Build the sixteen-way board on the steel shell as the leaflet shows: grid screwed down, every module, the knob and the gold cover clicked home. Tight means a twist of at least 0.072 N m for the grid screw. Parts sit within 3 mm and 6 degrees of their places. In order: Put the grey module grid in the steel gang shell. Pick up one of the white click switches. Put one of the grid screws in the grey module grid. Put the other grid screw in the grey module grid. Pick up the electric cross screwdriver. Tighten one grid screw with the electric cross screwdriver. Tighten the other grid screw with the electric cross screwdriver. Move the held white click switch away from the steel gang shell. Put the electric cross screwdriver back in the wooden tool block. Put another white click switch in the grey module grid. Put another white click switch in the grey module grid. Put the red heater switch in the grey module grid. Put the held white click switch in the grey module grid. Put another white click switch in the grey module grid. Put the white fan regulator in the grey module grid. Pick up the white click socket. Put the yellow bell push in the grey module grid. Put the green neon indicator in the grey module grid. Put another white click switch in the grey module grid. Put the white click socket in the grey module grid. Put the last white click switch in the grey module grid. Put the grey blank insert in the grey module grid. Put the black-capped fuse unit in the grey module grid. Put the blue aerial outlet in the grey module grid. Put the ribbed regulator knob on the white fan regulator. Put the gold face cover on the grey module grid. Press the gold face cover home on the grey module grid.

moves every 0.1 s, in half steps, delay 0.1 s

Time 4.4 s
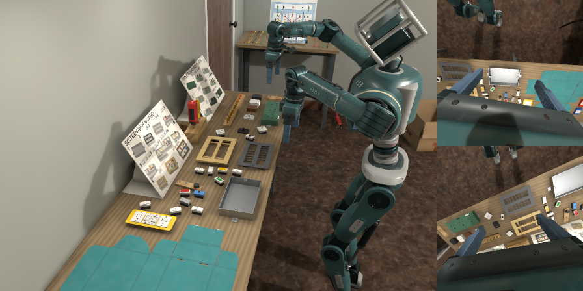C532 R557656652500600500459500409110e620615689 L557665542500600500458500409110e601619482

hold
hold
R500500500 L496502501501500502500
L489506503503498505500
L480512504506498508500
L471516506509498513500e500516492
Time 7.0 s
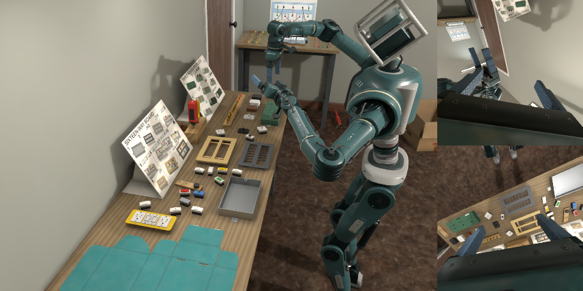C532 R557656651500600500459500409110e620614689 L544641615472488595417454470110e576661490

L630476546502554590500e462474535
L632504534498554589500e464470535
L625532523492552588500
L610556510488552588500
L591576496483552585500e476450530
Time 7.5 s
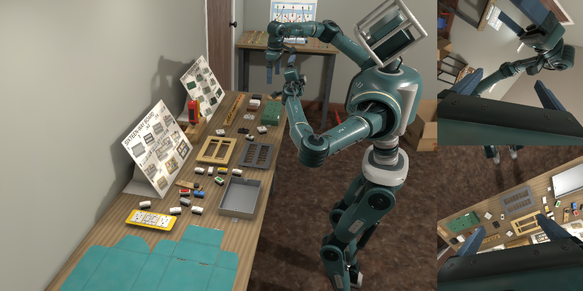C532 R557656651500600500459500409110e620615689 L579638627533490594472404500110e566654501

L568592483478550581500e481442534
L544600472474546578500e487442529
L520604462470544577500e491444529
L493598454468540572500e495444524
L472588448468536565500e500446521
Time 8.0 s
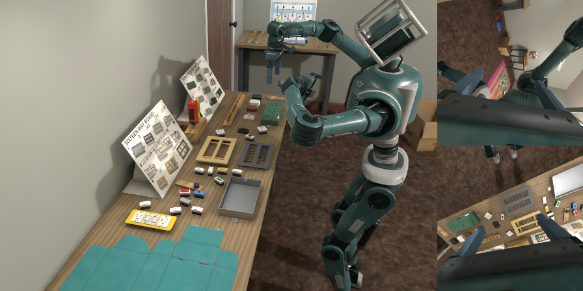C532 R557656652500600500459500409110e620615689 L594665620558551564555418515110e562637510

L457576443464532562500e502446520
L445564440464528558500e507446519
L439548440465524552500e509448517
L436534443467520546500e510454514
L435522445468516543500e510458514
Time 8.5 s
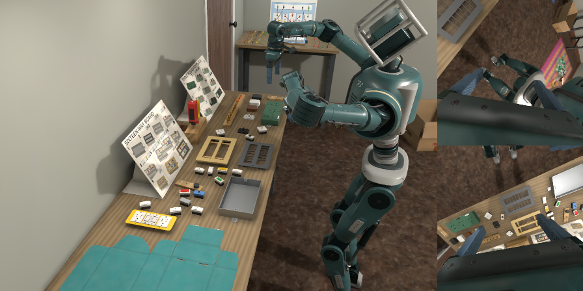C532 R557656651500600500459500409110e620614689 L581682605532590528592463514110e564624514

L440512450471512535500e510466509
L448504457476508530500e510472509
L457500464480506525500e510474507
L467498471484504518500e508478507
L475496480488502513500
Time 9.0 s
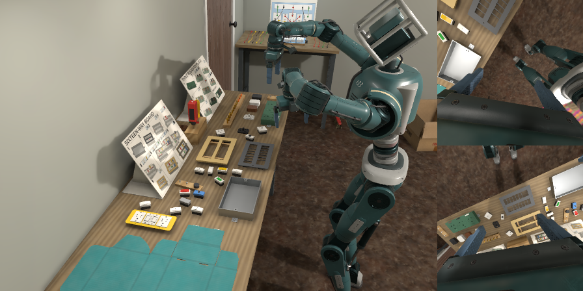C532 R557656651500600500459500409110e620614689 L566684593505600504599495510110e567616516

L486498490493502508500
L495500496
hold
hold
B503500503
B515501512
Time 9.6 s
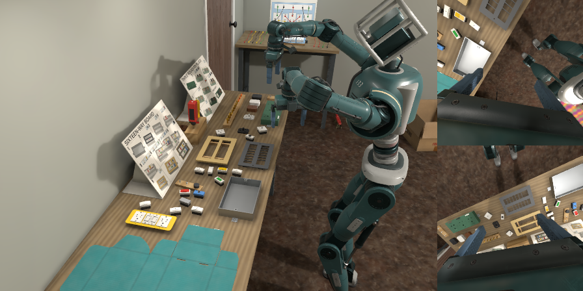C532 R557656651500600500459500409110e620614689 L563684591500600500600500509110e567615516

B531504524
B545506535
L492504500 B552507541
B550506541
B543505535
